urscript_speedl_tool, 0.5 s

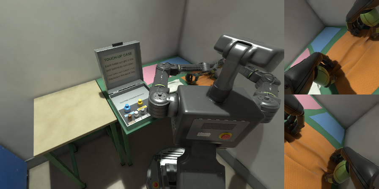R 568 682 982, 4 100 3, -50 0 86, 48, tips 14 14 124, 21 76 125, 4 77 125, -12 75 122, -28 76 109. L 409 683 892, 0 100 1, 20 1 -98, 26, tips 15 -29 123, 21 -71 125, 4 -70 125, -12 -66 122, -27 -68 109. Base. Camera 1497, 0 68 73, 100 1 0

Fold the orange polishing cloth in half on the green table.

speedl(in_tool([0.000, -0.001, -0.001, 0.00, 0.00, 0.00]), a=5) # right
rq_move(181) # right
set_thumb([0.000, 0.025, -0.004]) # right
set_index([0.000, -0.013, -0.002]) # right
set_middle([0.002, -0.008, -0.002]) # right
set_ring([0.000, -0.005, 0.000]) # right
set_little([0.000, -0.005, 0.000]) # right
speedl(in_tool([0.000, 0.000, 0.000, 0.00, 0.00, 0.00]), a=5) # left
rq_move(150) # left
set_thumb([-0.002, 0.015, 0.003]) # left
set_index([0.000, -0.007, 0.002]) # left
set_middle([0.000, -0.005, 0.002]) # left
set_ring([0.000, -0.011, 0.000]) # left
set_little([0.000, -0.009, -0.002]) # left
set_base([0.000, 0.000, 0.000])
